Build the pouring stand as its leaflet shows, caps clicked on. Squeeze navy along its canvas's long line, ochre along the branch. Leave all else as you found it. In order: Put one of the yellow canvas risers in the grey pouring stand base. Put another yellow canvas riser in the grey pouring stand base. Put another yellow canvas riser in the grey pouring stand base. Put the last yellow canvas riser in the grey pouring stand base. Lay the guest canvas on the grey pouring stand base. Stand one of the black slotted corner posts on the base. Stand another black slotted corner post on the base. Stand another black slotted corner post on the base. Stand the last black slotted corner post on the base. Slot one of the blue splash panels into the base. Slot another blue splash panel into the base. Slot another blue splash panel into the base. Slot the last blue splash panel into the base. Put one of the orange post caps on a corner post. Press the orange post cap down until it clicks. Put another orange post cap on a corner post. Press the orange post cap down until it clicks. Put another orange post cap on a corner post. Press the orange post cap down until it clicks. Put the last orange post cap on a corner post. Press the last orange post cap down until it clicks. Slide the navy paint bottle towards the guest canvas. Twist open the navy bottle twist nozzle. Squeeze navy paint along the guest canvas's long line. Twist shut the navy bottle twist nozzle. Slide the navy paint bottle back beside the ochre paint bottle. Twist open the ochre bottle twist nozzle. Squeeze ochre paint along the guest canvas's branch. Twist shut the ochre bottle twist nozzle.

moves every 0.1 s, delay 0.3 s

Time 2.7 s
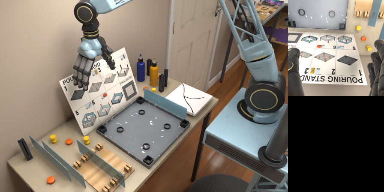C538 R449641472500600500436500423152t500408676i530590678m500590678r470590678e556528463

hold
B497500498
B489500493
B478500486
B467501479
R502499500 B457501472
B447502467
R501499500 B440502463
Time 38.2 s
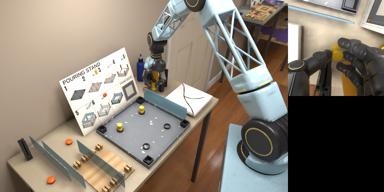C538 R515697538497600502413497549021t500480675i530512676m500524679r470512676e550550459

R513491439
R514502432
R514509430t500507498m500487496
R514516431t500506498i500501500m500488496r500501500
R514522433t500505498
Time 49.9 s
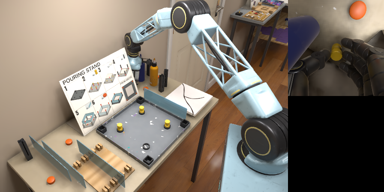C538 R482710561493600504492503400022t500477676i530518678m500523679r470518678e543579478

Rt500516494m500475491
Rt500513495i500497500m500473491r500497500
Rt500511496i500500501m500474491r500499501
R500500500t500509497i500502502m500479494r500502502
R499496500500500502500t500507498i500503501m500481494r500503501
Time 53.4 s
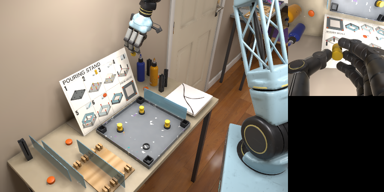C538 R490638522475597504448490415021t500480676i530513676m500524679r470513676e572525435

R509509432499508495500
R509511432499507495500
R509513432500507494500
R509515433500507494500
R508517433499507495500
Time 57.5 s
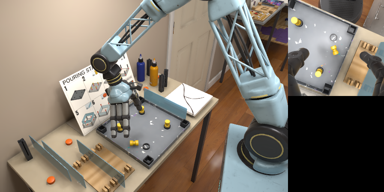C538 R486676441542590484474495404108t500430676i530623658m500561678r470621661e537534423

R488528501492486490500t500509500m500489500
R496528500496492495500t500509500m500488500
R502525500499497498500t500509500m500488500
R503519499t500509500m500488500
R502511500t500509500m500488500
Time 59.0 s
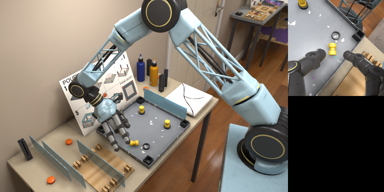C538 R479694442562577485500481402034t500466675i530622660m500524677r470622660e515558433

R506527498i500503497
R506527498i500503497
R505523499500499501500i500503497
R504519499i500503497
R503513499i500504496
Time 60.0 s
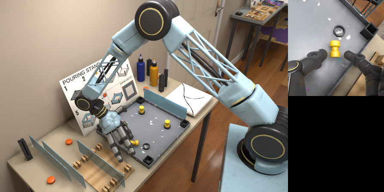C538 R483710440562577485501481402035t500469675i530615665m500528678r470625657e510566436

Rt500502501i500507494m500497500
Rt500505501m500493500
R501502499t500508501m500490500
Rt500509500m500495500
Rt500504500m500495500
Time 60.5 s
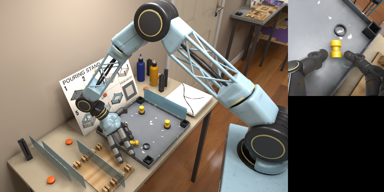C538 R483712441562577486501481402032t500471675i530622659m500526678r470625657e509567437

Rt500501500m500496499
Rt500503498i500498502m500490496r500496504
Rt500507497i500493506m500485494r500493506
Rt500508497i500490508m500485494r500493506
Ri500491507m500486495r500492506
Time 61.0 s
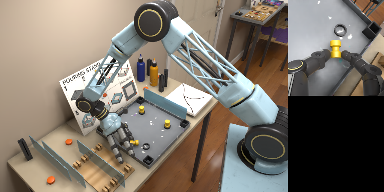C538 R483712440562577486501481402020t500477676i530624657m500520678r470624657e509567437

Ri500492506r500492506
Ri500492505r500492506
Ri500492505r500492505
R500497499i500492505r500492505
R500491499i500492505r500492505
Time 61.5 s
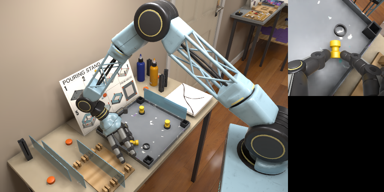C538 R483712440562577486501481402019t500477675i530612667m500519677r470613666e509567437

R500483500t500507498i500493504m500489496r500492505
R500477500t500504499m500494498
R500474500t500503499i500499500m500495499r500498500
R500473500i500501499r500502498
R501472500501502499500r500502498
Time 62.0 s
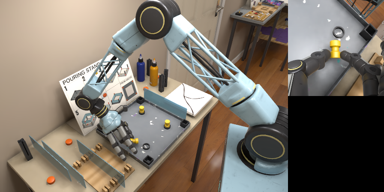C538 R483707440562577486501481402019t500476675i530600674m500519677r470600674e512563436

R501469500505506498500i500502499m500494498
R503471499512512497500
R505478499520520496500t500505499i500500499m500493498
R506486498526525495500t500506498i500497501m500491497r500497502
R506489499528527494500t500507498i500496502m500490496r500496502
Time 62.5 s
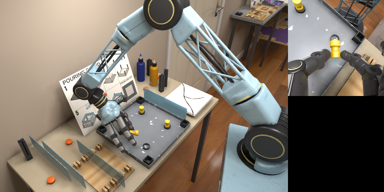C538 R484692440562577486492489401020t500476675i530601673m500519678r470601673e517553431

R506490498528528494500i500496502m500488496r500495502
R506490498527528494500t500508497m500487495r500496502
R506490498527527494500t500509497i500497501
R506490499528527494500m500486495
R506491499528527495500
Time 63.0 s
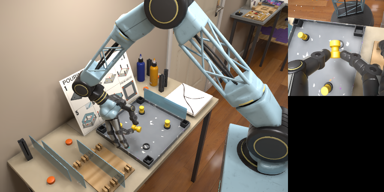C538 R487686440564576493449536422019t500477676i530597675m500519678r470596675e516548417

R506492499528527495500
R506493498528527494500e491501474
R506494498528527494500e489504475
R505495499528527494500
R506496500528527495500
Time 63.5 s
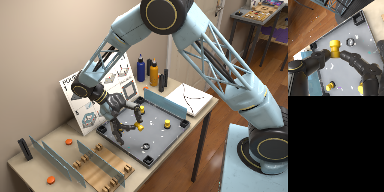C538 R490681439569572498429567480018t500477675i530595676m500518678r470595676e513546405

R506498499527527495500
R506498498527527495500
R506499499528527494500
R506500500528528494500
R506501499527528495500
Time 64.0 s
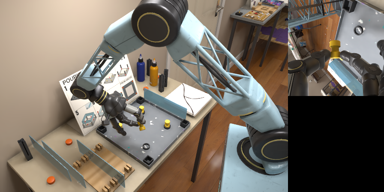C538 R494679439574567497442566547018t500477675i530595676m500518678r470595676e508549395

R506501500527527495500
R506501499527527494500
R506502499528527494500
R506505500528527495500
R507509500527526495500
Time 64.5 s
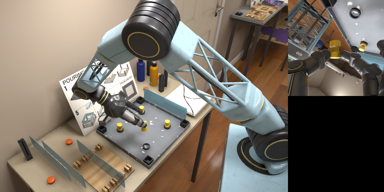C538 R497679438578563492478538590018t500477675i530595676m500518678r470595676e504553388

R505515500521520496500
R502523500511511498500
R501529500e485521499
R500531500t500508497m500489496r500499500
R500531499t500509497m500487495
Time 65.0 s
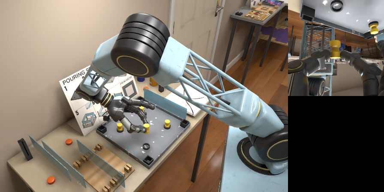C538 R499685438578561486522495598018t500477675i530595676m500518678r470595676e496563381

R500530500
R500528501
R500523500
R500516500
hold
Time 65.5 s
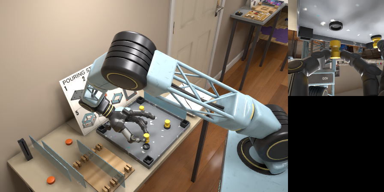C538 R499701438578561485522495597018t500477675i530595676m500518678r470594676e489574382

Rt500507498i500499501m500491497
Rt500504499i500501500m500495499r500502500
Ri500504499r500505498
R500501500i500505498r500505498
R500504501500501499500i500505498m500494498r500505498
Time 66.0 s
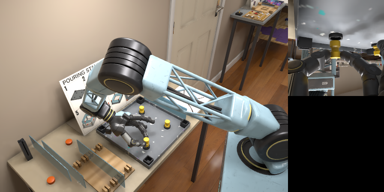C538 R499705438578561486522495598019t500477676i530595676m500519678r470595676e488576383

R500506501500501498500
R500506501
R500505501i500501499r500501499
R500505500
R500506500
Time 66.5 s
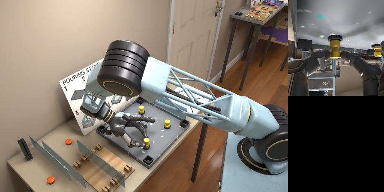C538 R499707438579560485522495597020t500477676i530601674m500519678r470602674e486579383

R500506500
R501505500
Rm500493498
Rt500506498i500498501m500492497r500498501
Rt500506498i500496502m500490496r500496502
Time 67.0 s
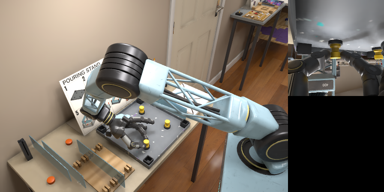C538 R499709438579560485522495597019t500477676i530602673m500519678r470602673e485581384

Rt500507498i500495502m500489496r500495503
Rt500504499i500499501m500494498r500499501
R500500500t500499500i500503499m500500501r500503498
Rm500501500
Rt500499500i500502499m500501500
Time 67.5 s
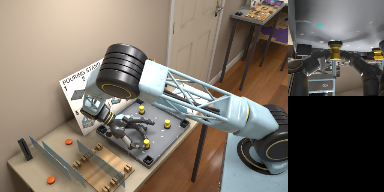C538 R499710438579560485522495597018t500477675i530598675m500519678r470598675e485581384

R501500500t500499500
Rt500498500m500501500
Rt500494500i500502499m500506500r500502499
Rt500491500i500512492m500510500r500511494
R500498500i500515490r500517489
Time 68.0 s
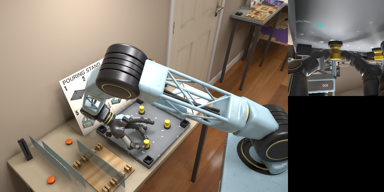C538 R499710438579560485522495597022t500475676i530601673m500521678r470602673e485581384

R500493500t500496500i500516489r500516489
R500486500i500512491r500511491
R500477500i500508494r500507494
R500475500i500505496
R500480500r500503498
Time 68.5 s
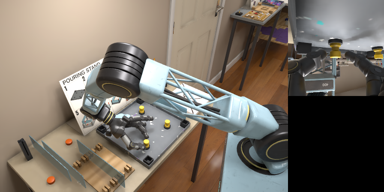C538 R499707438579560485522495597040t500467676i530620661m500530678r470620661e486579383

R500488500
hold
hold
hold
hold
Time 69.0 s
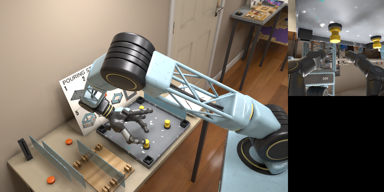C538 R499699438579560485522495597040t500467676i530625657m500531678r470625657e490573382

Rt500489503m500511502r500499500
Rt500459503i500499501m500534502
Rt500433492i500496502m500563494r500499500
Rt500430481i500499499m500571482r500496502
Rt500448477i500496501m500552481
Rt500471483m500529484
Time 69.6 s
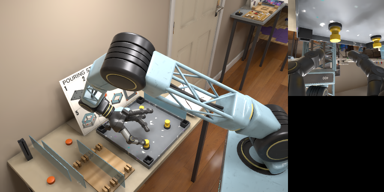C538 R499699438579560485522495597065t500455679i530624657m500543681r470623658e490573382

Rr500499500
Rt500494496
Rt500497497
Rt500497498
R500498500
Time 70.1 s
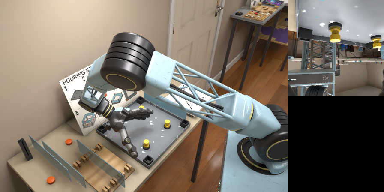C538 R499699438579560485522495597152t500384659i530618660m500618661r470619660e490573382

R500492500t500499499
R502485501
R507482508499497503500
R515484518498493506500
R526487533496488511500
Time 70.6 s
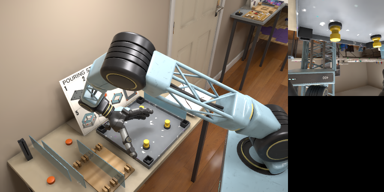C538 R499697438579560485522495597152t500380656i530618660m500618661r470618660e491571382

R535489543495484514500
R541490550495481517500
R543490552495480517500
R544490553495480518500
R543492553495480518500
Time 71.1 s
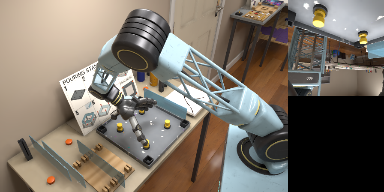C538 R511690453570571494504504600152t500380656i530618660m500618661r470618660e504553389

R541493549496481517500
R537494545496483515500e540475527
R534496542497484514500e531483521
R532497540497485513500e524489520
R531497538497486513500e524491522
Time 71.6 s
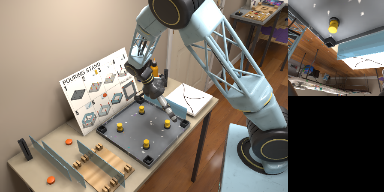C538 R531687479545589506468510594152t500380656i530618660m500618661r470618660e526535405

R530498537497487512500e524493526
R529499536497487512500e525495529
R528499534497488511500e526497531
R527499534497488511500e526499532
R527501533497488511500e525502534
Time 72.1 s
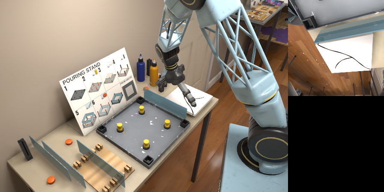C538 R545686496525597508446507584152t500380656i530618660m500618661r470618660e536532415

R527502533497488511500e524505535
R523508528497490510500e520508535
R517517520498493507500
R509525511499496504500
R503528505500498502500e510511525
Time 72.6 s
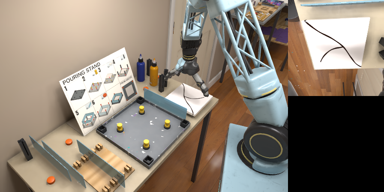C538 R560686515503600504427499568152t500380656i530618660m500618661r470618660e550533435

R501526501
R500522500
R499514499
hold
hold
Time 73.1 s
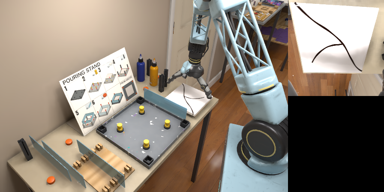C538 R563699519498600502423497564152t500380656i530618660m500618661r470618660e553539448

R500500500
hold
hold
R501510500
R501521499
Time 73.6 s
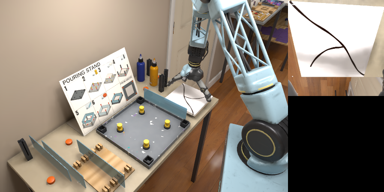C538 R563701519497600502423496564152t500380656i530618660m500618661r470618660e553540449

R501526500499500500500
R500522500
R500517501
R499513501
R499507501
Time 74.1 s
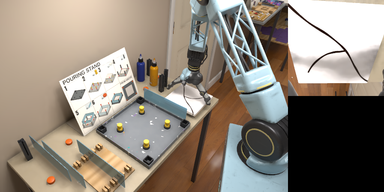C538 R563709519497600501423497564152t500380656i530618660m500618661r470618660e553545455

hold
hold
Rt500502502i500498501m500498501r500498501
Rt500506505i500494503m500494503r500494503
Rt500509508i500491506m500494503r500491506
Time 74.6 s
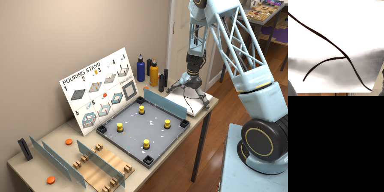C538 R563714519497600502423497564152t500380656i530618660m500618661r470618660e553547457

Rt500501500i500494503m500494503r500494503
Ri500495503m500495504r500500499
Rt500505503i500500499m500498501r500500499
Rt500514509i500498501m500496502r500497502
Rt500521513i500494504m500493504r500492505
Rt500521512i500491505m500491505r500491505
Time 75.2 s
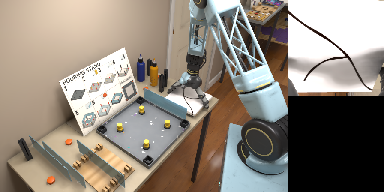C538 R563714519497600502423497564152t500383658i530611664m500611664r470611664e553547457

Rm500490506r500490506
Rt500518511i500491505
hold
hold
R500499500
R500497500
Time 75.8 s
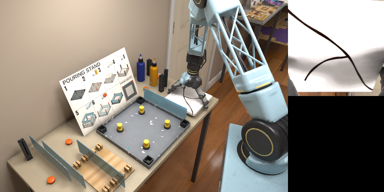C538 R563713519498600501423497564152t500387661i530611664m500611664r470611664e553546457

R499495500
R500494500
R500496500
hold
hold
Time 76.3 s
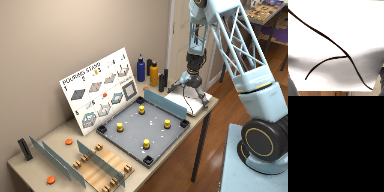C538 R563712519498600502423497564152t500387662i530611664m500611664r470611664e553545456

R500496500t500515509m500491505
R500493500t500513508i500492505m500492505
R500487500t500512507i500493504m500493504r500492505
R500482500t500512507e497491487
R500475500t500511507i500494504
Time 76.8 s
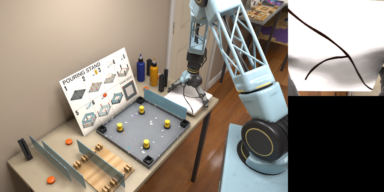C538 R563710519497600502423497564152t500387661i530611664m500611664r470611664e553545455

R499471499m500494503r500493504
R498469498t500510506
R495471495
R490476491i500494503
R484483487m500495503
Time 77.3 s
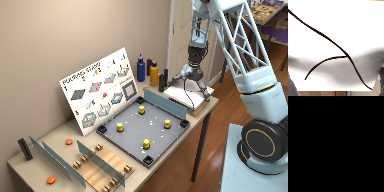C538 R563700519497600502423497564152t500386661i530611665m500611664r470611664e553540449

R478491482
R473496477
R466499472
R462499468e483495475
R458499465e482496472
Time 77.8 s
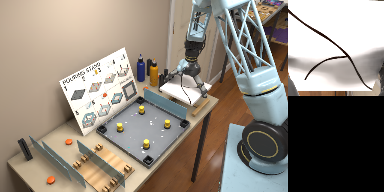C538 R555691513497600502423497564152t500386661i530611664m500611664r470611664e553533438

R456500463499500499500
R456500463
R456500463499499500500
R456499463
R456499464
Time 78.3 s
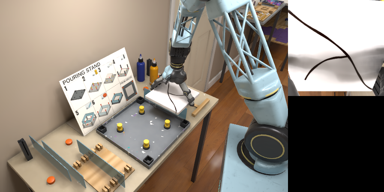C538 R533690494498600502423498564152t500386661i530611664m500611664r470611664e543530422

R458499465
R462500468499500500500
R467499472
R472500476e489502482
R477503481
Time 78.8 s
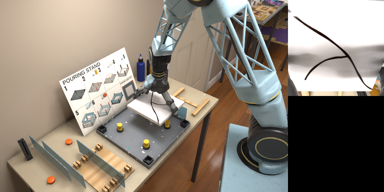C538 R511690476498600501423498564152t500386661i530611664m500611664r470611664e537529409

R482508485
R489515491t500509506
R495521495
R498522498
R499520500
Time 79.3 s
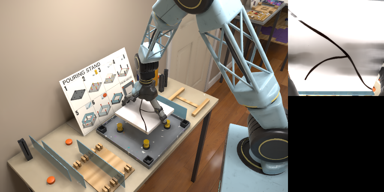C538 R500693467499600501423498564152t500386661i530611664m500611664r470611664e531532404

R500514500
R500509500
hold
hold
hold
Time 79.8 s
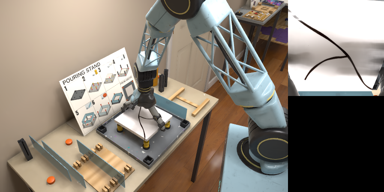C538 R500702467498600501423498564152t500386661i530610664m500611664r470611665e527536408

hold
R501502500
R501504500
R501505501
R501504501
R501504501
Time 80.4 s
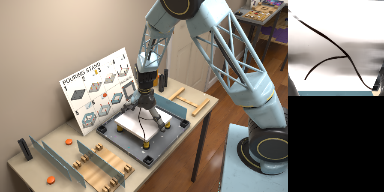C538 R500703467498600501423498564152t500386661i530610664m500611664r470611665e527536409

R500505500
R500505500
R500505499
hold
hold
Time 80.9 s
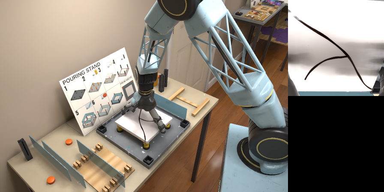C538 R500706467498600501423498564152t500386661i530610664m500611664r470611665e525538411

R500501500
hold
Rt500507504i500495503m500496502r500495503
R500500500t500502502i500498501m500499501r500498501
R500499500t500499500i500501500m500501500r500501500
Rt500499499i500501499r500501499
Ri500501499m500501499r500501499
Rt500499499i500502499m500501499r500501499
Rt500497497i500504498m500504498r500504498
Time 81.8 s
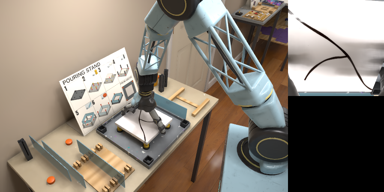C538 R500707467498600501423498564152t500384660i530611664m500612664r470612664e525538411

Rt500497497i500505498m500505498r500505498
Ri500504497m500505497r500505497
R500494500r500503498
R500487500t500499499i500502499
R501475500
R501466500
